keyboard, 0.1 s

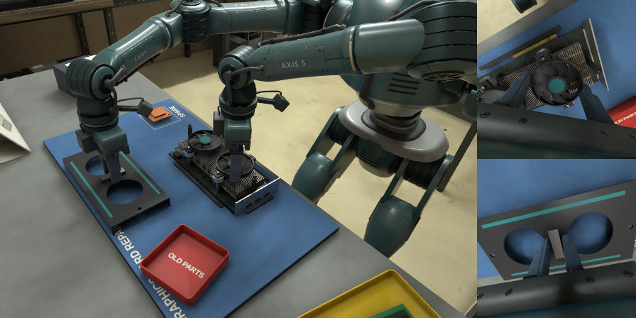R -234 494 553, 1 100 0, 65 0 -76, 21. L 15 469 571, 0 100 0, 4 0 -100, 76. Base. Camera 544, 3 63 78, 100 -5 0

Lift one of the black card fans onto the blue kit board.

R> r6 L> r3 x10
